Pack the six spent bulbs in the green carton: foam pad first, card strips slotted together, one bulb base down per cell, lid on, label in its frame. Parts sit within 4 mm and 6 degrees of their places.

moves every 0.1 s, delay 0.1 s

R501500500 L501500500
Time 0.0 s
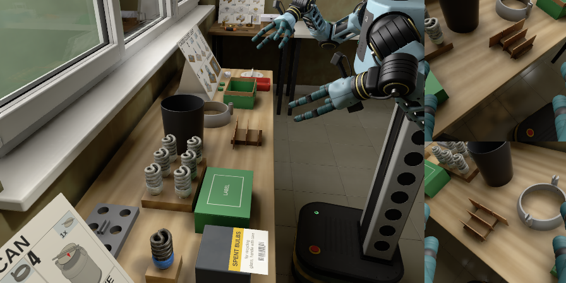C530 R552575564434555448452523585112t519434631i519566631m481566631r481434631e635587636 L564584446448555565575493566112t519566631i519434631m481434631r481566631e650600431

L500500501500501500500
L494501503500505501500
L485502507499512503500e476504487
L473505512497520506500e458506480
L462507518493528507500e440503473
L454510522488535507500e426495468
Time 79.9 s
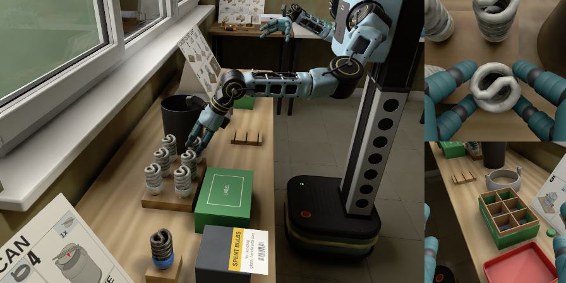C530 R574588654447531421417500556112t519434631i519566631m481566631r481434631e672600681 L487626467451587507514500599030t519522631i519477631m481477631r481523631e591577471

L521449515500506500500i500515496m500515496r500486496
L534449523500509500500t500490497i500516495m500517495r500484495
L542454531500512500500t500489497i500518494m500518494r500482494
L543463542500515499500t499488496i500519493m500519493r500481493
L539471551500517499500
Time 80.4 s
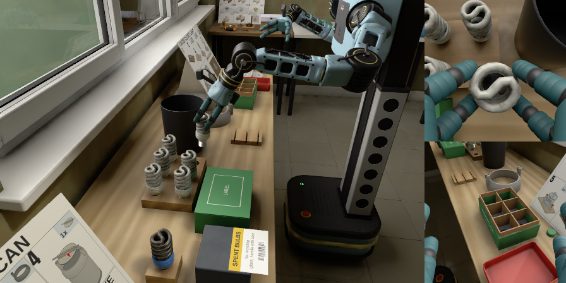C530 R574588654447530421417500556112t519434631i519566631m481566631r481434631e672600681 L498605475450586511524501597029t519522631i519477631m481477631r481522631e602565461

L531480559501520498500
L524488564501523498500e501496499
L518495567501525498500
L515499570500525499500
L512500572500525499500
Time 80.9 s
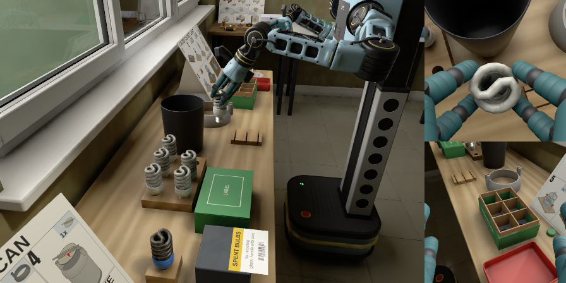C530 R574588654447531421417500556112t519434631i519566631m481566631r481434631e672600681 L508599497456587523548501588028t519522630i519477631m481477631r481522631e604561460

L511500573500524500500
L511500573500524500500
L511501572500524500500
L511501572500524500500
L510501572500524500500
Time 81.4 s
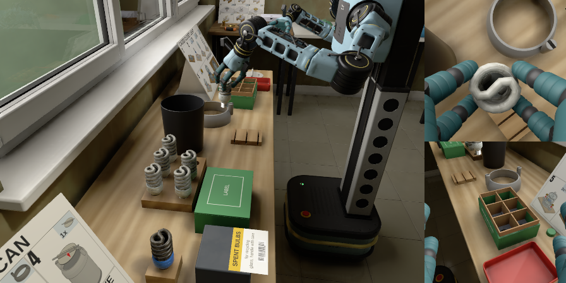C530 R574588654447531421417500556112t519434631i519566631m481566631r481434631e672600681 L513600527467588535575501566028t519522630i519477631m481477631r481522631e593573468

L510500572500524499500
L510500572500523499500
L511500572500523500500
L511501572501523500500
L511501572501524500500
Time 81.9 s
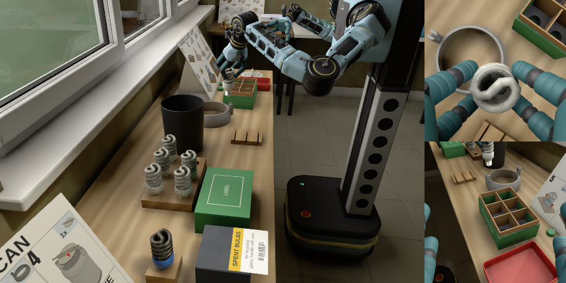C530 R574588654447531421417500556112t519434631i519566631m481566631r481434631e672600681 L516601557482588543593501537028t519522630i519477631m481477631r481522631e578580485

L511501572500524500500
L511501571500524500500
L512502571500524500500
L513504570500523500500
L514505567500521500500
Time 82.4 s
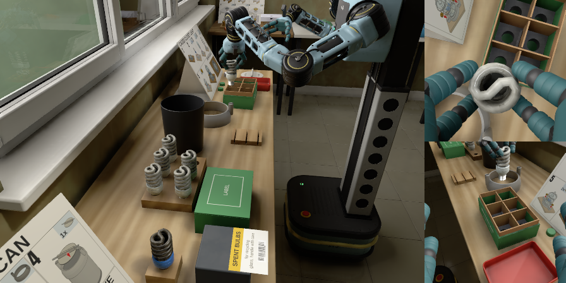C530 R574588654447531421417500556112t519434631i519566631m481566631r481434631e672600681 L521602587499589546600500504028t519522630i519477631m481477631r481522631e567581507

L514505556501518501500
L512505543501514501500
L508503525
hold
hold
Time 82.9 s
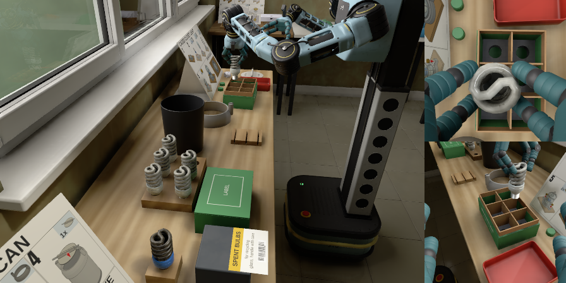C530 R574588654447530421417500556112t519434631i519566631m481566631r481434631e672600681 L526604610510589545598500479028t519522630i519477631m481477631r481522631e564578526

hold
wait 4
L500500498
hold
hold
L501499498
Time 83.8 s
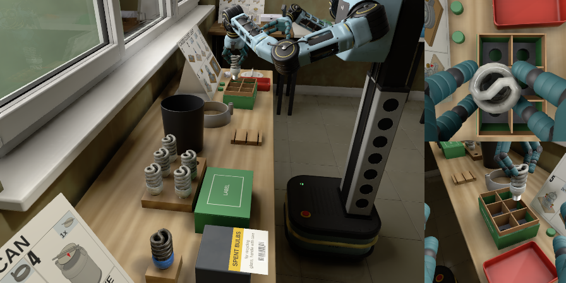C530 R574588654447530421417500556112t519434631i519566631m481566631r481434631e672600681 L526604610510588546598500478028t519522630i519477631m481477631r481522631e564578526

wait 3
L504499511e498495509
L506500524e498493520
L509508535499501499500e501494529
L509518536e503498532
L507529528497500498500e505501529
